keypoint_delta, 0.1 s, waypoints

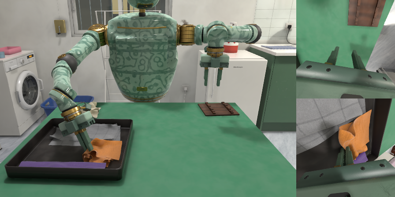R -214 451 693, 40 88 -25, 90 -43 -9, 3. L 273 288 941, 0 100 0, 99 0 -12, 41. Base. Camera 479, 0 36 93, 100 1 0

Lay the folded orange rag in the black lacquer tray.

R503499500494503500505498499 L500500499500499501500500501 B500500500
